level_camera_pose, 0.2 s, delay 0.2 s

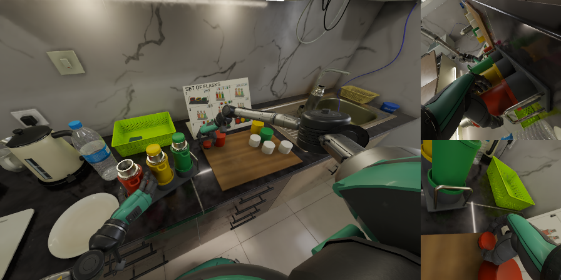R -10 507 540, 0 100 1, -98 0 21, 41, tips 15 18 124, 24 74 126, 6 74 125, -10 40 66, -22 39 59. L -247 444 254, -49 17 85, -87 0 -50, 75, tips 15 -2 124, 22 -92 125, 3 -92 125, -12 -92 122, -28 -93 108. Base. Head -23 40. Camera 550, 1 67 74, 100 -1 0
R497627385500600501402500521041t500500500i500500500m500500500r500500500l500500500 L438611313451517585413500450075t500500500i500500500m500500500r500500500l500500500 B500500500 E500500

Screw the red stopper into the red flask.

R496624384500600500402500518022t503538487i498481495m499483493r500500497l501501498 L437611315451517585413500450075t500501500i500499500m500499500r500499500
